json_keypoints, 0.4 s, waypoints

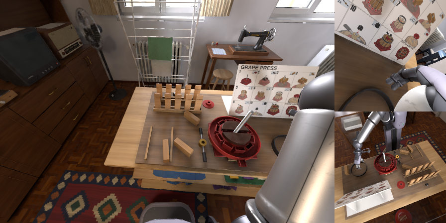R 412 -567 146, -9 0 -100, 74 -67 -7, 63, tips 12 1 105, 20 77 106, 5 77 106, -8 34 55. Base. Head -1 48. Camera 129 -3 584, 67 -1 -74, -1 -100 0
{"arm": {"points": [422.6, -567.2, 265.9, 381.0, -539.2, 149.2, 442.7, -594.9, 143.5], "thumb": [12.4, 1.3, 104.7], "index": [20.1, 77.2, 105.7], "middle": [5.4, 77.1, 105.5], "ring": [-8.2, 33.7, 55.5]}, "base": [0.0, 0.0, 0.000], "head": [-0.014, 0.834]}

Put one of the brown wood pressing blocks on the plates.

{"arm": {"points": [341.5, -684.0, 235.3, 334.7, -638.9, 116.8, 360.7, -717.7, 114.4], "thumb": [11.6, 0.9, 104.6], "index": [20.1, 77.4, 105.7], "middle": [5.3, 77.2, 105.5], "ring": [-8.2, 33.7, 55.6]}, "base": [0.0, 0.2, 0.000]}
